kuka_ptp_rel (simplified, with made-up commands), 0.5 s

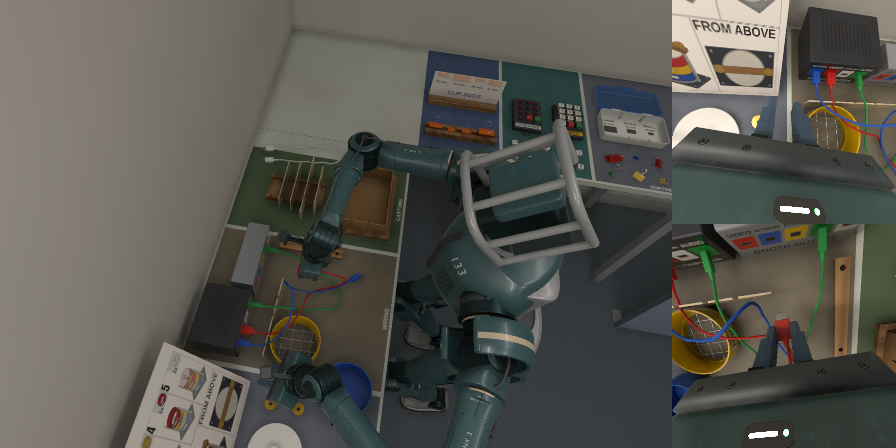R joints 83 12 -82 95 -111 95 77, 469 15 101, 25 0 -97, 5 -100 2, 19. L joints 115 75 -120 121 -115 50 45, 501 303 131, 63 -13 -76, -20 -98 0, 22. Torso joints 305. Base. Camera 354 508 1221, 4 -50 -87, -99 -15 4

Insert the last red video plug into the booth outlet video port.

R: PTP_REL {A1 -0.91, A2 -5.23, A3 -5.01, A4 -8.09, A5 -14.89, A6 -7.40, A7 4.15}
R: GRIP(0.0)
L: PTP_REL {A1 0.03, A2 -0.04, A3 0.02, A4 0.08, A5 -0.06, A6 0.09, A7 0.11}
